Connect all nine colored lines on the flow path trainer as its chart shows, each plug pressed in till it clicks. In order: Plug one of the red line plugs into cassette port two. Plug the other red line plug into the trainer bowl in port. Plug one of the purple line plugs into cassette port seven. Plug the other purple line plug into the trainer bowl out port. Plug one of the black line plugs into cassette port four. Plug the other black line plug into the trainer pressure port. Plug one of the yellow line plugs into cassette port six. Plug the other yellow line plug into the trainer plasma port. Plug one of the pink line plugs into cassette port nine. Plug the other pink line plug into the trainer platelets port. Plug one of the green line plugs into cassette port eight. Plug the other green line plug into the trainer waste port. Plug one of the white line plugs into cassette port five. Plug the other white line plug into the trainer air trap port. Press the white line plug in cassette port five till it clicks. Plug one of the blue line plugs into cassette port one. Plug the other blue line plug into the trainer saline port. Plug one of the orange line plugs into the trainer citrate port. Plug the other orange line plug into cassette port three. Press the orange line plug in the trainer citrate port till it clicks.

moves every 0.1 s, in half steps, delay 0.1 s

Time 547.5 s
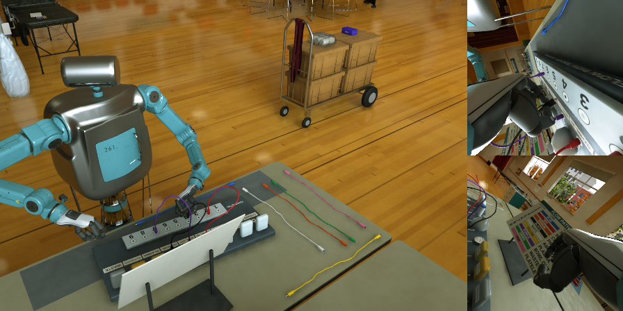C532 R389740497536593490589462475009t517530607i518564608m507543574e281693526 L453792588528555421594500533001t518465607i519443608m506455562e442753699

L498506498486500497500
L498508498478500494500
L498512498473500490500
L498512498477498492500
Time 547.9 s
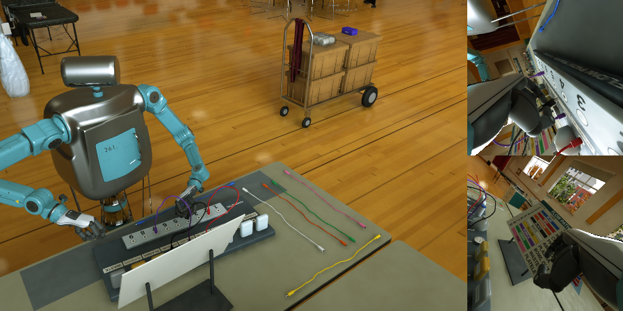C532 R389740497537593490589462475009t517530607i518564608m507543574e281693526 L453793588529548417594501534001t518465607i519443608m506455562e438755699

L498510500486498495500
L500508500
L500506500498500498500
L500504500
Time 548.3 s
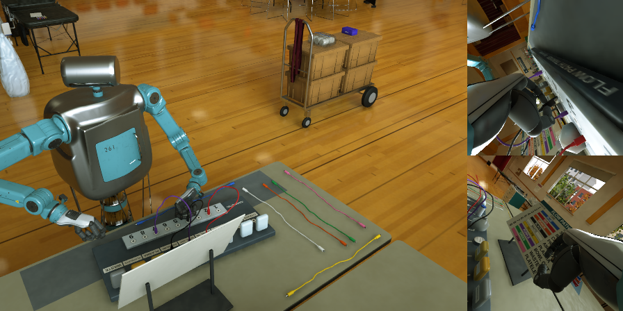C532 R389740497537593490589462475009t517530607i518564608m507543574e281693526 L453795588532534412594501534001t518465607i519443608m506455562e432758699

L500506502
L500506504
L500506504
Lt502492496i501508495
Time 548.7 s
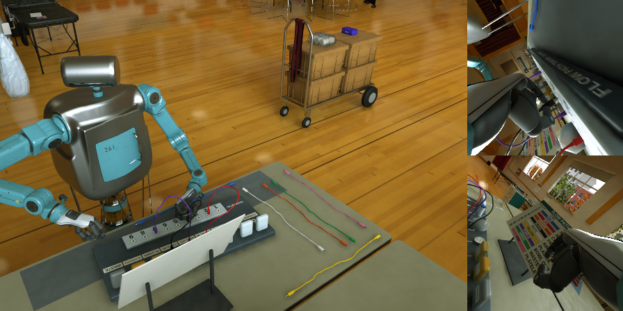C532 R389740497537593490589462475009t517530607i518564608m507543574e281693526 L453796588532534412594501534001t517465607i519443608m506455562e431758699

L502506504t502491496i501509494
L502506506t503489495i502510493
L500506506502500500500t503488494i503512493
L500506506510500503500t503487493i503513491
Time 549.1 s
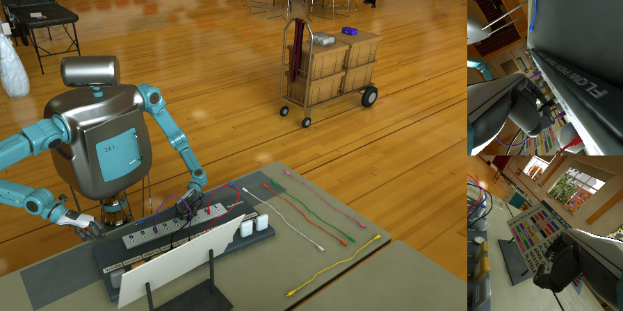C532 R389740497537593490589462475009t517530607i518564608m507543574e281693526 L453796588532534411594501534001t517465606i519443608m506455562e431758699

L500504506516500505500t503486493i503514491
L500504506520500507500
L500504506520500507500
L500504506520500507500
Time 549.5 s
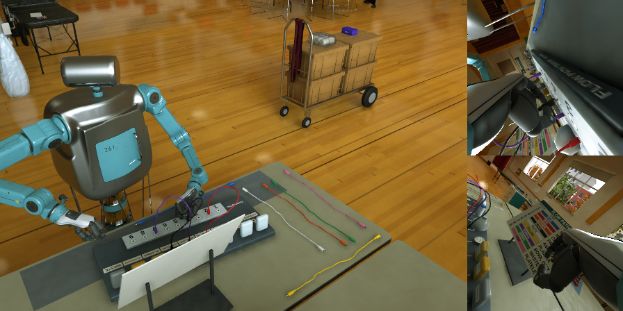C532 R389740497537593490589462475009t517530607i518564608m507543574e281693526 L453796589531541414594501534001t517465606i518443608m506455562e435756700

L498502506520500507500
L496502506521500509500
R500500500 L498502506519500509500
L498504504512502505500e522490497
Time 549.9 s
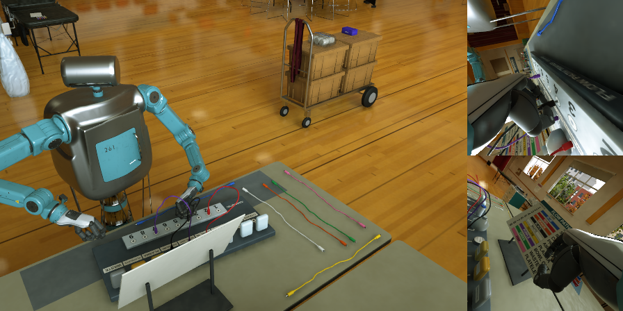C532 R389740497536593490589462475009t517530607i518564608m507543574e281693526 L453797590529556422594500535001t518465607i518443608m506455562e441753700

hold
L498502504502500500500
hold
L500502502
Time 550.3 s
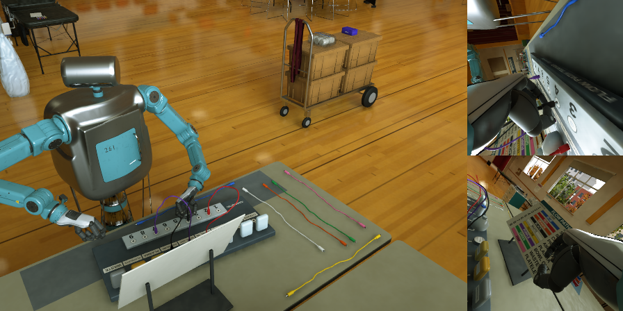C532 R389740497536593490589462475009t517530607i518564608m507543574e281694526 L452797590527560425594500534001t518465607i518443608m506455562e443752699

hold
hold
hold
hold
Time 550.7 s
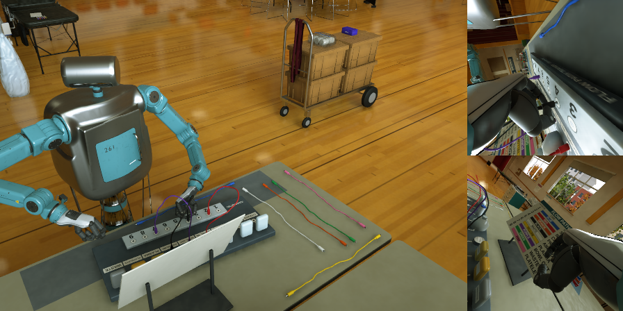C532 R389740497537593490589462475009t517530607i518564608m507543574e281694526 L452797591527560425594500534001t518465607i518443608m506455562e443752699

L500506502
L500508502t503482489i504518486
L500512504t503480488i505519485
L502514506
L502514506i505520485
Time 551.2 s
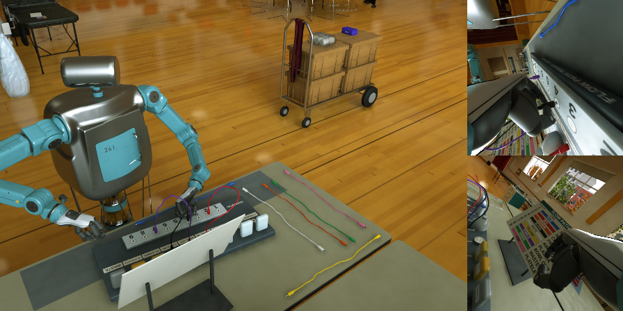C532 R389740497537593490589462475009t517530607i518564608m507543574e281694526 L452798591527560425594500534001t517465607i518443608m506455562e443752699

L504512506
L504512506
L504514506
L504516506
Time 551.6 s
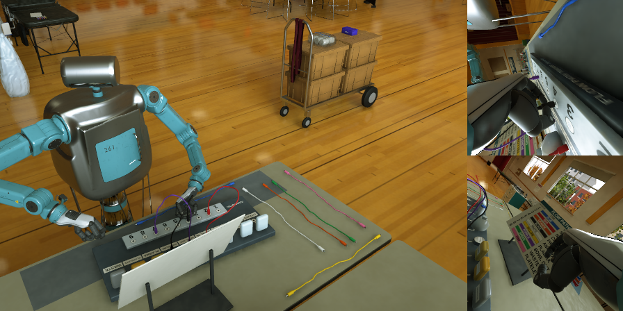C532 R389740497537593490589462475009t517530607i518564608m507543574e281694526 L452798591527560425594501534001t517464607i518442608m506455562e443752699

L504518506
L504518504
L504518504
L502516504
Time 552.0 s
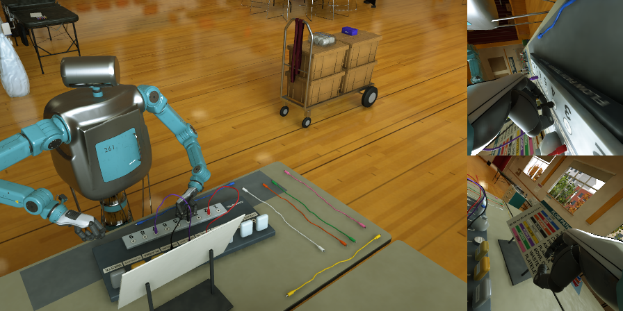C532 R389740497537593490589462475009t517530607i518564608m507543574e281694526 L453799591527560425594501534000t516464606i518442609m506455562e442753699

hold
hold
hold
L502506504
L500500502t504485492i504516489
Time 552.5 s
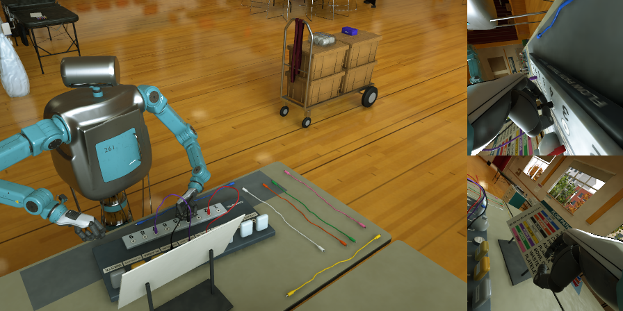C532 R389740497537593490589462475009t517530607i518564608m507543574e281694526 L453800591527560425594501534000t516464606i518442609m506455562e442753699

Lt501495498i501506497
Lt500501500i500499500
hold
L502500500t500502501i500498500
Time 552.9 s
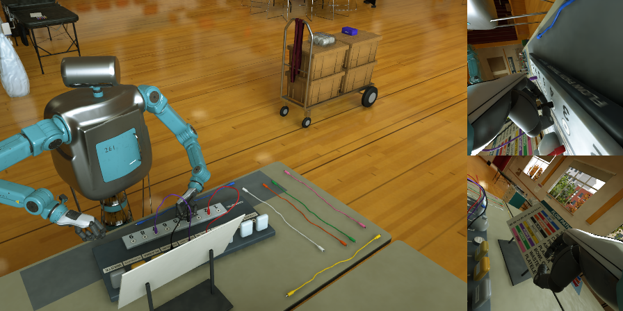C532 R389740497537593490589462475009t517530607i518564608m507543574e281694526 L452800591527561425594500534001t516465606i518442609m506455562e443753699

Lt500503501i500498499
Lt500505500i499494500m500500502
Lt501504499i499494499m500501506
Li500497499m500502507
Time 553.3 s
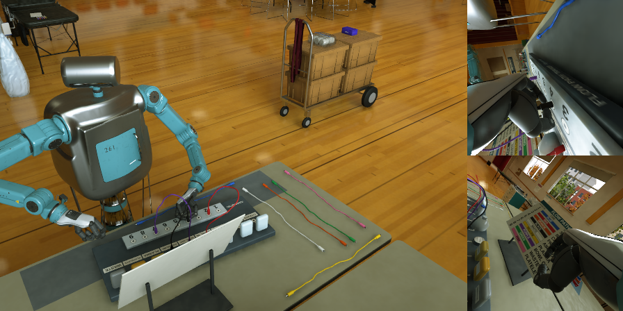C532 R389740497537593490589462475009t517530607i518564608m507543574e281694526 L453800591527561425594500534008t516469607i518437609m506455564e443753699

Lt501500500m500501507
Lt501500500i500501500m500500506
L496498504
L495496512
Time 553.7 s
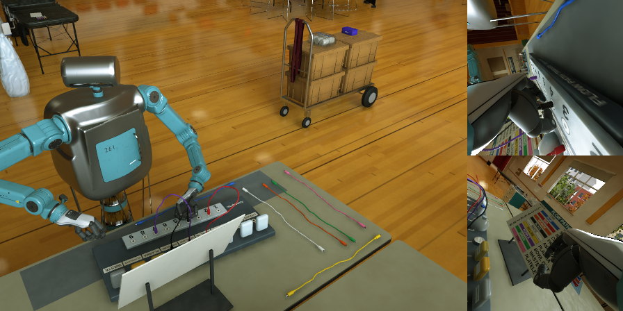C532 R389740497537593490589462475009t517530607i518564608m507543574e281694526 L453800591527561425594500534009t517470606i518435608m506457573e443753699

L492488525
L488478535
L485462543
L483446547
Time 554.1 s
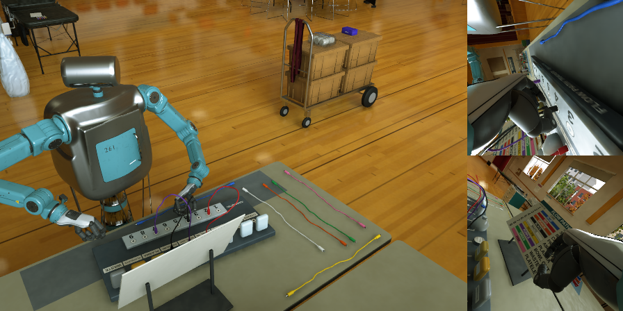C532 R389740497537593490589462475009t517530607i518564608m507543574e281694526 L451796597527561425594500535009t517470606i518436608m506457574e442751704

L485428543
L488414535
L490406527
L491408521
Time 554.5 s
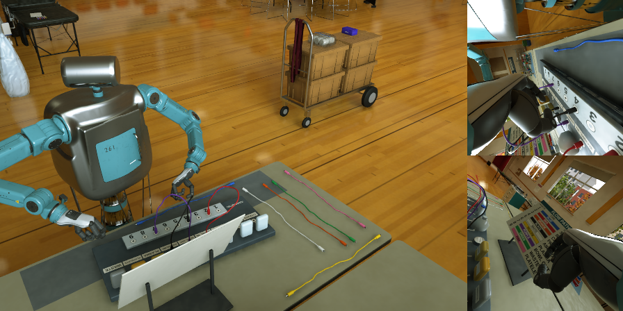C532 R389740497537593490589462475009t517530607i518564608m507543574e281694526 L448780605528561425594500535009t517470606i518436608m506457574e445742716

L495428514
L497452508
L498478504
hold
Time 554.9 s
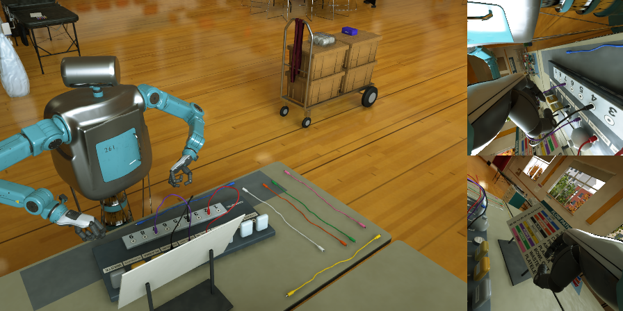C532 R389740497537593490589462475009t517530607i518564608m507543574e281694526 L446766608527561425594500535009t517470606i518436608m506457574e450734721

hold
hold
L504492496
L508482493502500502500
L513470491508496505500
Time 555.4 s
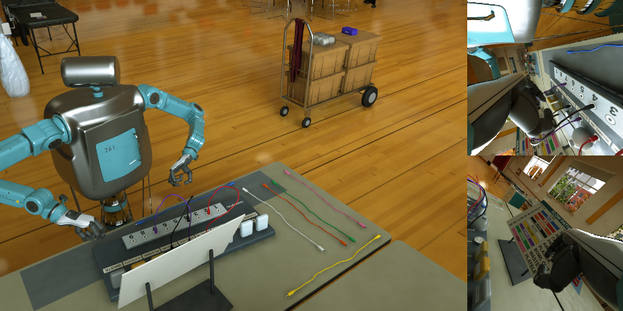C532 R389740497537593490589462475009t517530607i518564608m507543574e281694526 L447766608527561425594500534009t517470606i518436608m506457574e450734721

L515464489513492509500
L513462487519488515500
L509462487525486518500t500503500i500497500
L505462492529484518500t500504500i500496500
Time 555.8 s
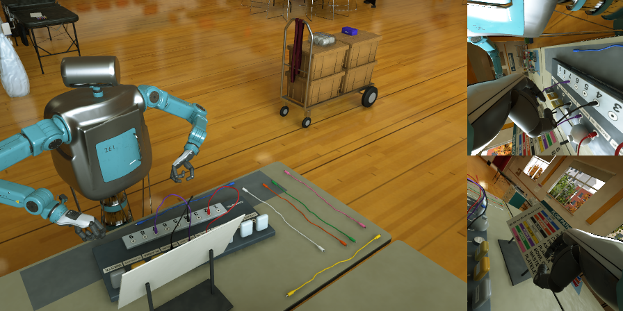C532 R389740497536593490589462475009t517530607i518564608m507543574e281694526 L449759606526569432592503539009t517470606i518436608m506457574e455733716

L504464494529482520500
L500466498529482520500
L498466498529482520500
L496466498529482520500
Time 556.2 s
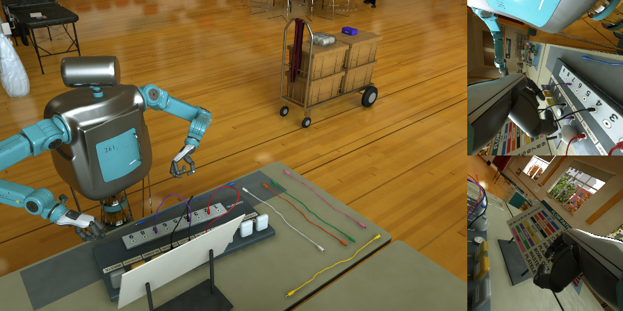C532 R389740497536593490589462475009t517530607i518564608m507543574e281694526 L450752606523585452586506551015t517474606i518432608m506457574e461732706

L496468498530482522500
L496468500530484522500
L496470502529484520500
L496470504529484520500
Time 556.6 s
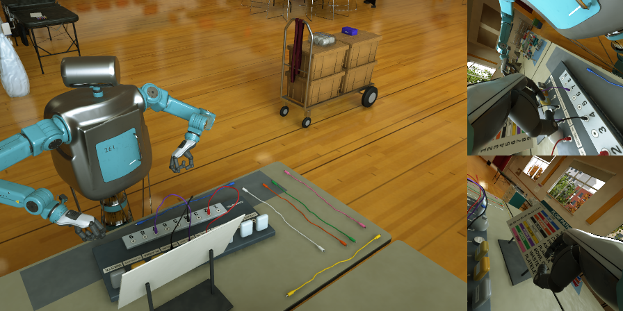C532 R389740497536593490589462475009t517530607i518564608m507543574e281694526 L449745606513596474577507563015t517474606i518432608m506457574e467729696

L497474508529482520500
L501478512527482520500
L505482518527484518500
L509486517525486518500
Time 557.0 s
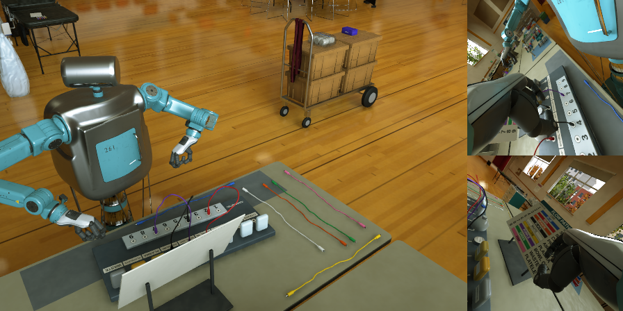C532 R389740497536593490589462475009t517530607i518564608m507543574e281694526 L448740609501600495568503574015t517474606i518432608m506457574e470726689

L509490515523488516500
L509494511517490511500
L504496506510494505500
L502498502
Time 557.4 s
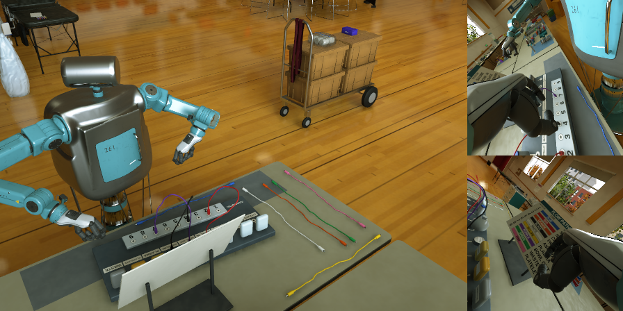C532 R389740497536593490589462475009t517530607i518564608m507543574e281694526 L449738613489599511561498579015t517474606i518432608m506457574e472723687

L500498502502500502500
hold
hold
hold
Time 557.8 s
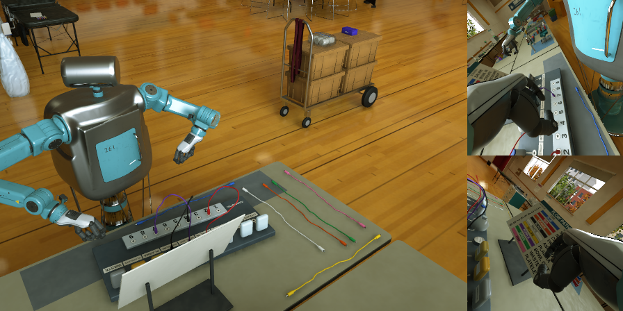C532 R389740497537593490589462475009t517530607i518564608m507543574e281694526 L449737613488598513560497580015t517474606i518432608m506457574e472723687

B499504498
B499511494
B498519489
B497527484
B496535480
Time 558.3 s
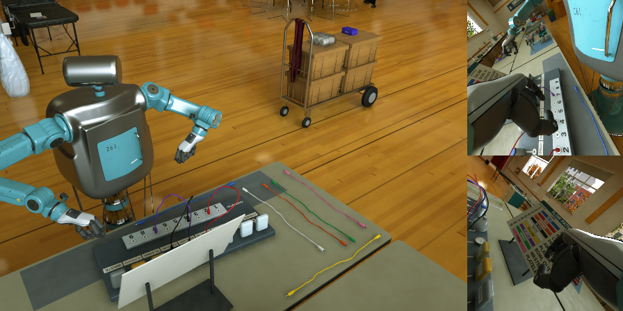C532 R389740500536593490589462474009t517530607i518564608m507543574e282694531 L451737615488598514561497579015t517474606i518432608m506457574e475723688

B496542476
B495547473
B495552470
B495558467
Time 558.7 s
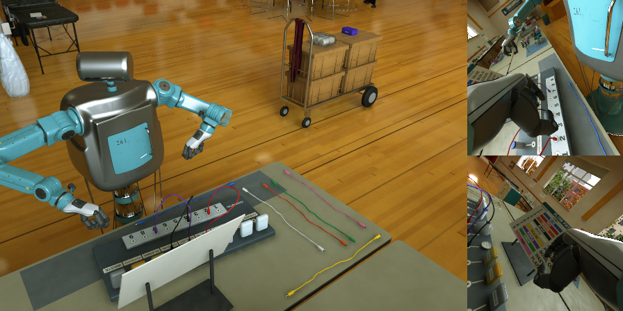C532 R389740510536593487587462469009t517530607i518564608m507543574e284694551 L458737622489598514566497575015t517474606i518432608m506457574e488723694

B494562464
B494565462
B494568461
B494570460
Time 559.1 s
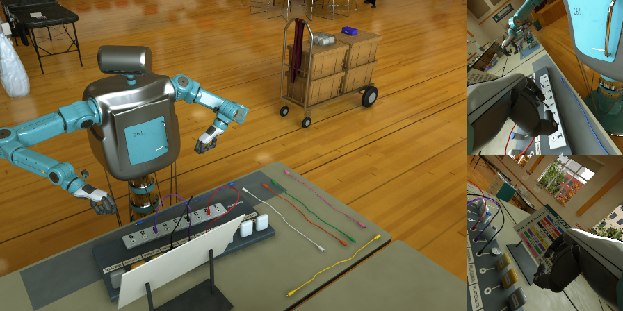C532 R391740529534593484583462460009t517530607i518564608m507543574e291694581 L471737632490598515573497568015t517474606i518432608m506457574e509723701

L502502498 B494570459
B494570460
B494569460
L500500500 B494567461
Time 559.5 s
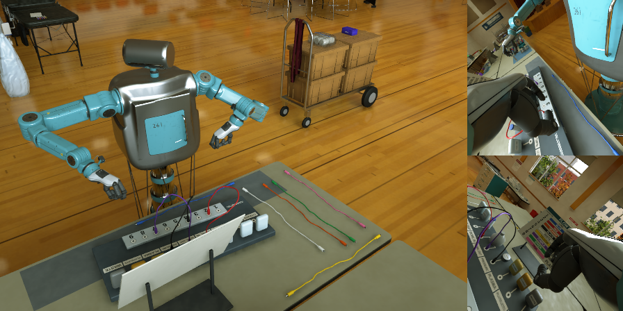C532 R396740553532592479577462449009t517530607i518564608m507543574e303694614 L490737644492598517582497557015t517474606i518432608m506457574e534723707

B494564463
B494561465
B495556468
B495551471
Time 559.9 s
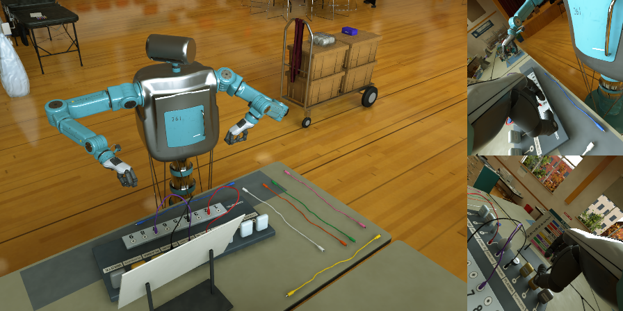C532 R403740572529593476571462440009t517530607i518564608m507543574e317694643 L506737652494598517588497547015t517474606i518432608m506457574e558723709

B495545474
B496538477
B497531482
B497524486
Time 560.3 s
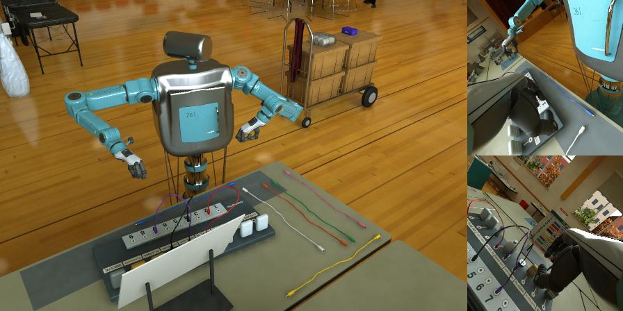C532 R409740585527593473565462435009t517530607i518564608m507543574e329694663 L519737656496598518592497540015t517474606i518432608m506457574e574723709

B498517490
B499509495
B499504498
B497506496
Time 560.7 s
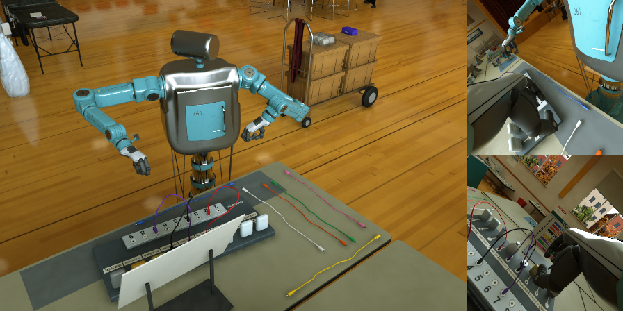C532 R412740590526593472563462433009t517530607i518564608m507543574e335694670 L524737657496598518593497537015t517474606i518432608m506457574e581723708

B493513491
B489521486
B485528482
B482534478
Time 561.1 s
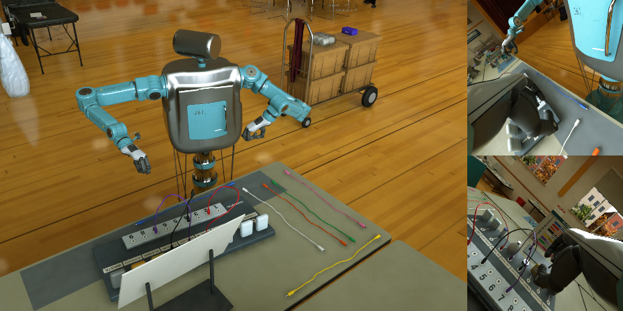C532 R412740593526593472562462431009t517530607i518564608m507543574e337694677 L525737659497598518593497535015t517474606i518432608m506457574e584723709

B479540474
B476546470
B474551467
B473554465
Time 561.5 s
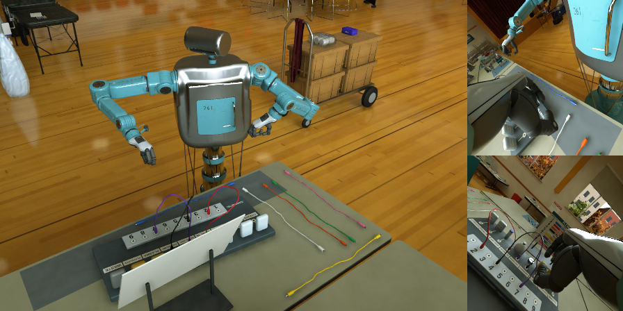C532 R415740612523593470556462426009t517530607i518564608m507543574e347694700 L533737668498598518596497527015t517474606i518432608m506457574e596723713

B471557463
B470560461
B469562460
B469563459
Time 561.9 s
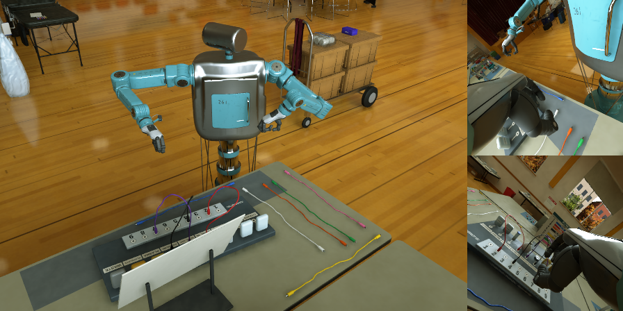C532 R423740637520593468547462421009t517530607i518564608m507543574e365694732 L546737679500598518599497516015t517474606i518432608m506457574e614723717

B469563459
B469562459
B469560460
B471558462
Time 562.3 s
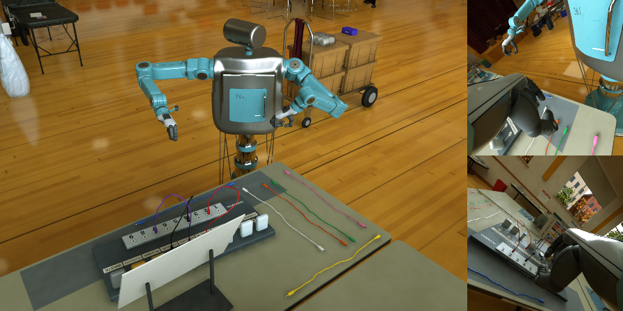C532 R434740663515593465537462415009t517530607i518564608m507543574e388694765 L562737690503598518600497504015t517474606i518432608m506457574e634723719

B472555465
B474551467
B477546470
B479540473
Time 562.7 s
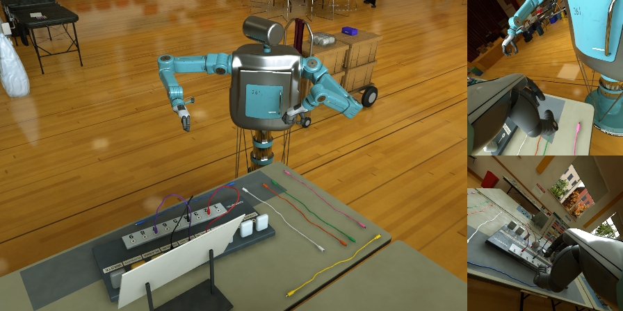C532 R447740685511593464528462412009t517530607i518564608m507543574e413694791 L577737697504598518600497493015t517474606i518432608m506457574e651723718

B482534477
B485529481
B488522486
B492515490
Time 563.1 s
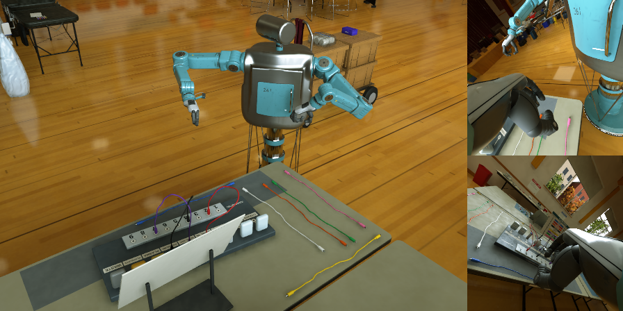C532 R455740697509593463522462410009t517530607i518564608m507543574e430694807 L586737701506598517599497486015t517474606i518432608m506457574e662723717

B496508495
B499503498
B501504497
B503510494
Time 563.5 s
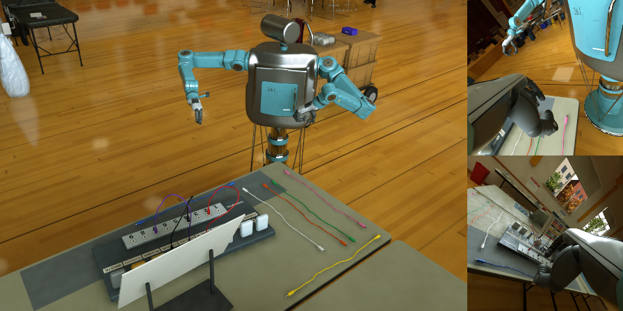C532 R459740702508593463519462410009t517530607i518564608m507543574e435694811 L590737702506598517599497484015t517474606i518432608m506457574e666723716

B505517490
B507523487
B508528484
B509533481
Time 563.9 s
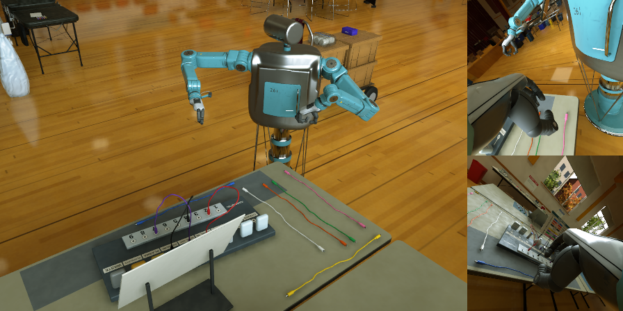C532 R462740702507593463517462409009t517530607i518564608m507543574e441694811 L593737698507598517598497481015t517474606i518432608m506457574e669723710

B511538477
B513543474
B514547472
B515550470
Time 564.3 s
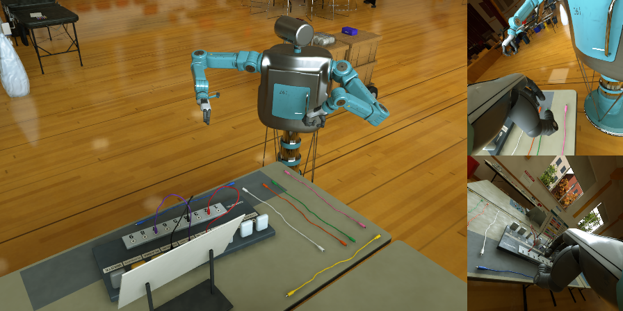C532 R469740701505592462512462408009t517530607i518564608m507543574e457694811 L600737690508598516597497476015t517474606i518432608m506457574e678723695

B517554468
B518558466
B519561464
B520563462
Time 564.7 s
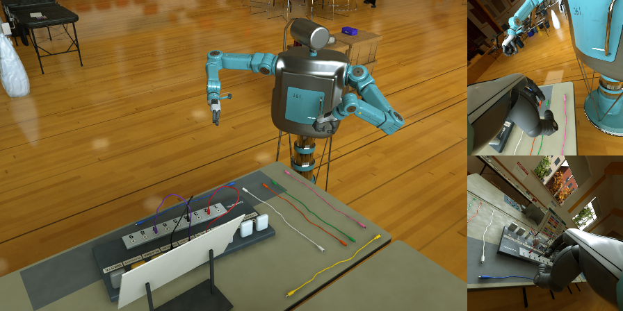C532 R483740698501592462502462408009t517530607i518564608m507543574e480694809 L611737674509598516594497465015t517474606i518432608m506457574e688723673

B521565461
B521567460
B522569459
B522570458
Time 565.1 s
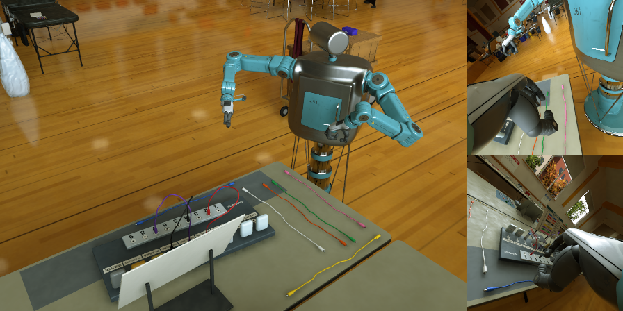C532 R497740693496593462491462408009t517530607i518564608m507543574e507694804 L622737654511598514589497454015t517474606i518432608m506457574e698723644

B522570458
B522570458
B522569459
B522568459
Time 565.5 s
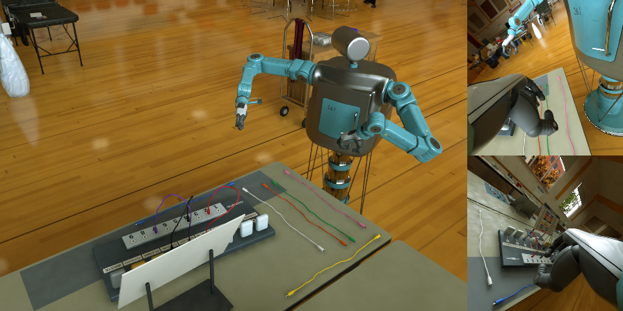C532 R512740687492593463479462410009t517530607i518564608m507543574e536694795 L630737631513598513582497443015t517474606i518432608m506457574e705723612

B522567460
B521565461
B519563462
B518560464
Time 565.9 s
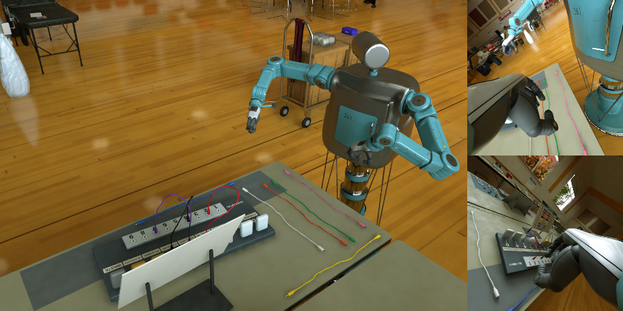C532 R525740678487593464468462413009t517530607i518564608m507543574e562694783 L636737609514598511575497434015t517474606i518432608m506457574e707723580

B518557466
B517554468
B515550470
B514546473
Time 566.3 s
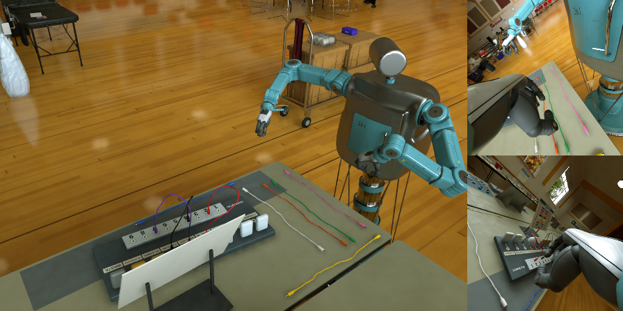C532 R535740670483593466459462417009t517530607i518564608m507543574e584694770 L638737589515598510567497426015t517474606i518432608m506457574e706723553

B513542475
B511537478
B509532481
B508527484
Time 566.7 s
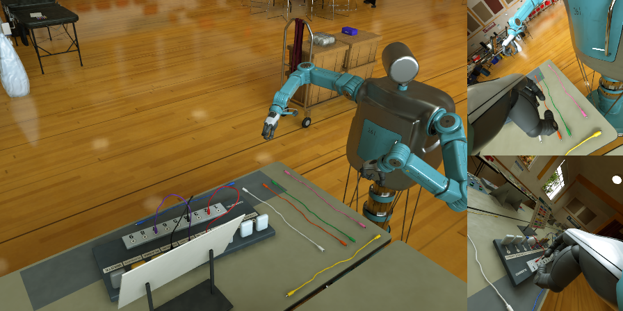C532 R542740663481593467453462420009t517530607i518564608m507543574e598694759 L638737574516598509561497421015t517474606i518432608m506457574e704723533

B506521487
B504516491
B503510494
B502505497
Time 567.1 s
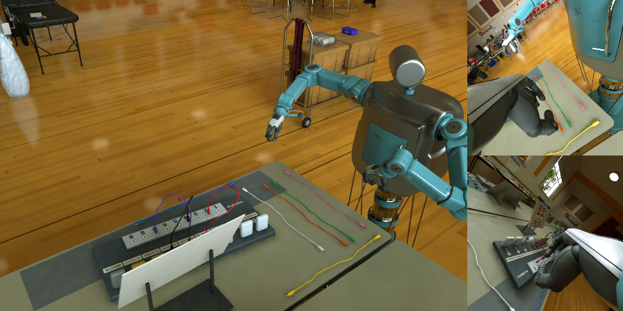C532 R545740659480593468450462422009t517530607i518564608m507543574e606694753 L638737567516598508558497419015t517474606i518432608m506457574e702723523

hold
hold
hold
hold
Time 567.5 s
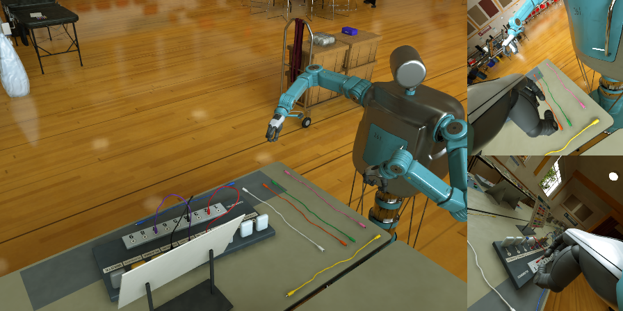C532 R546740659479593468449462423009t517530607i518564608m507543574e606694753 L638737566516598508558497418015t517474606i518432608m506457574e701723522

hold
hold
L506510504
L513524507
L523546512
